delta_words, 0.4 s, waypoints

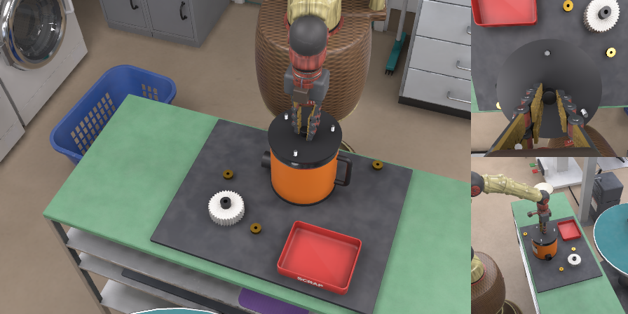R 94 1043 926, 0 100 0, -92 0 38, 22. Base. Camera 2124, -5 78 63, 100 7 0

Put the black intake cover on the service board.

R left 1 up 38 near 1 close 22
